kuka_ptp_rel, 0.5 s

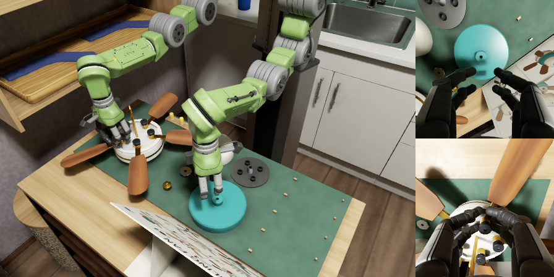R joints -19 45 29 23 139 120 -132, 647 -2 108, -1 0 -100, 35 -94 0, 4, tips 19 -10 144, 18 10 143, -18 18 146, -18 -17 146. L joints 18 3 70 40 119 149 -13, 534 349 139, 0 0 -100, 40 92 0, 31, tips 19 23 146, 18 -23 147, -18 -24 147, -18 23 146. Torso joints 743. Base. Camera 812 760 786, -41 -59 -69, -81 59 -3

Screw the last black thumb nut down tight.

R: PTP_REL {A1 1.45, A2 -2.96, A3 -2.95, A4 10.29, A5 -3.96, A6 6.53, A7 53.96}
R: GRIP(16.1)
R: SET_thumb({thumb_x 0.0, thumb_y -14.2, thumb_z 6.6})
R: SET_index({index_x 0.0, index_y 18.5, index_z 9.8})
R: SET_middle({middle_x 0.0, middle_y 19.2, middle_z 10.2})
R: SET_ring({ring_x 0.0, ring_y -21.0, ring_z 10.3})
L: GRIP(31.3)
